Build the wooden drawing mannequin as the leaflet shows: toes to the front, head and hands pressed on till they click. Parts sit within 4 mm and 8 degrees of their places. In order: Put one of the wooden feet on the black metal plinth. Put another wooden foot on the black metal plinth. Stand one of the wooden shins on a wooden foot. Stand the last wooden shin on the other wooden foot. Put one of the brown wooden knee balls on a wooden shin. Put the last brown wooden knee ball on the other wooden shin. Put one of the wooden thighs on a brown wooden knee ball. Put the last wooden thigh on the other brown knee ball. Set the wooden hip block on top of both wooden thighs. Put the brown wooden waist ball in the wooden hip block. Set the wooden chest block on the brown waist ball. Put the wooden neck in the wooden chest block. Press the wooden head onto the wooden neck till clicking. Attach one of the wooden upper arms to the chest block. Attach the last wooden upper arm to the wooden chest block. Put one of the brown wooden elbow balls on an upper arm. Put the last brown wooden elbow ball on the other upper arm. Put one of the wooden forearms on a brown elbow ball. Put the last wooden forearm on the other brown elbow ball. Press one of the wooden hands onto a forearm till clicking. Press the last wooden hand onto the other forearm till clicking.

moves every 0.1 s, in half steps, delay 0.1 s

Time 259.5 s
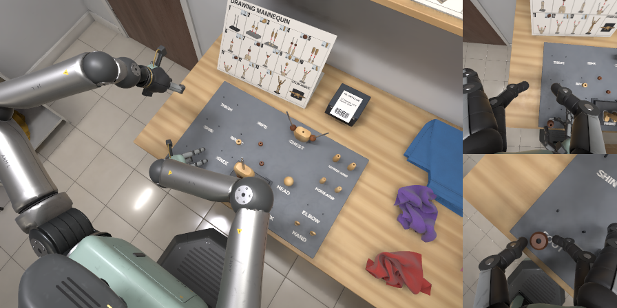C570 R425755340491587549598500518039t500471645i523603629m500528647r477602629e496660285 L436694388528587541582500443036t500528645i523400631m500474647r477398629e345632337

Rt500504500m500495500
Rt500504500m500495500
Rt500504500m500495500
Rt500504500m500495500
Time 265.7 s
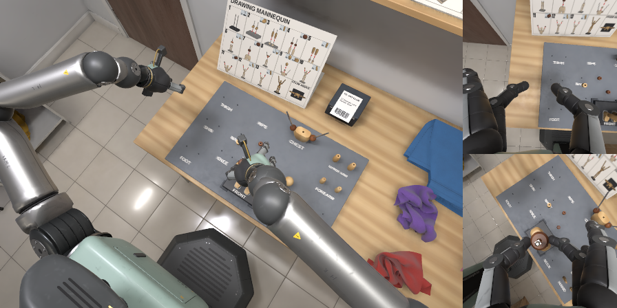C570 R491694315478587544590501543027t500477644i523580644m500521647r477580644e555633227 L436694388528587541582500443036t500528645i523400631m500474647r477398629e345632337

R502528496
R501518497
R501510497
R501504497
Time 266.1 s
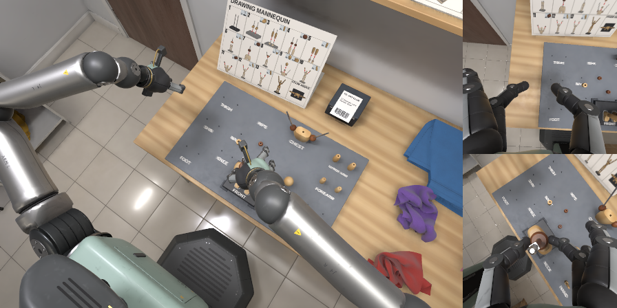C570 R491700315478587544590501543027t500476645i523580644m500521647r477580644e556636227 L436694388528587541582500443036t500528645i523400631m500474647r477398629e345632337

hold
hold
Rt500504499m500495499
Rt500501500m500499500
Rt500499500m500501500
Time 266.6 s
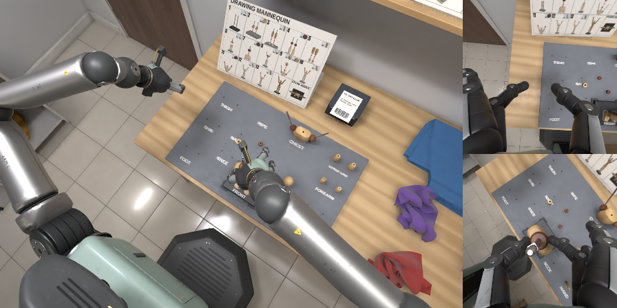C570 R491700315478587544590501543027t500476645i523580644m500521647r477580644e556636227 L436694388528587541582500443036t500528645i523400631m500474647r477398629e345632337

hold
Rt500499500m500501500
Rt500499500m500501500
Rt500496500m500504500
